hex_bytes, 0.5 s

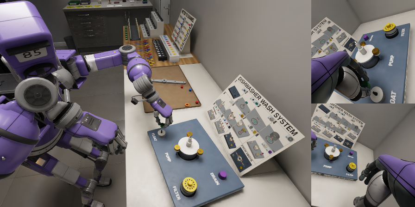R -136 398 260, 0 100 0, 99 0 -10, 39, tips 15 20 125, 24 74 126, 6 74 126, -10 40 66. L 29 599 522, 0 100 0, -89 0 45, 12, tips 16 -32 125, 24 -59 126, 6 -59 125, -11 -44 56. Base. Camera 730, 0 66 75, 100 1 0

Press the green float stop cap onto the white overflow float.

80080080080080080095B8008008008008008008008008008008008007FE8319A7800800800FFF8008008008008008008008008008008008007FD7FD7FF
